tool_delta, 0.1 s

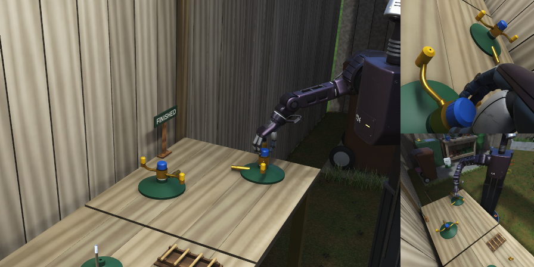R 267 750 1670, 1 100 0, -94 1 -35, 34, tips 11 17 104, 20 64 106, 5 64 105, -8 34 50, -18 34 45. Base. Camera 849, 1 38 92, 100 -3 0

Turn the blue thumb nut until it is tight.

R498502500499500452501t500500500i500500500m500499500r500500501l500500501 B500500500
